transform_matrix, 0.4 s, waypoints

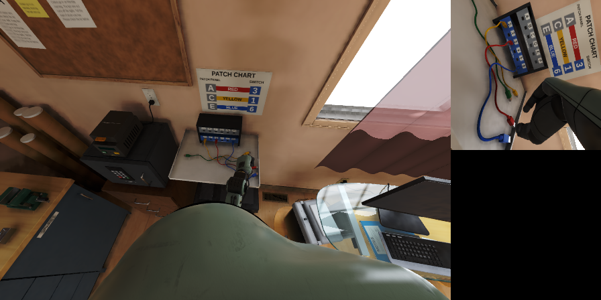R 479 -267 72, 12 -60 -79, 96 -13 25, 15, tips 19 32 148, 20 80 150, 8 52 89, -13 48 80. Head -15 54. Camera 101 -19 826, 57 -16 -81, -26 -96 0
matrix: 0.255 0.959 0.124 0.479 0.791 -0.133 -0.597 -0.267 -0.556 0.250 -0.792 0.072; gripper: 0.015; thumb: 0.019 0.032 0.148; index: 0.020 0.080 0.150; middle: 0.008 0.052 0.089; ring: -0.013 0.048 0.080
head: -0.266 0.939

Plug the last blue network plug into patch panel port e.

matrix: -0.135 0.982 0.135 0.450 0.701 0.191 -0.687 -0.282 -0.700 0.002 -0.714 0.056; index: 0.020 0.081 0.150; ring: -0.013 0.048 0.079
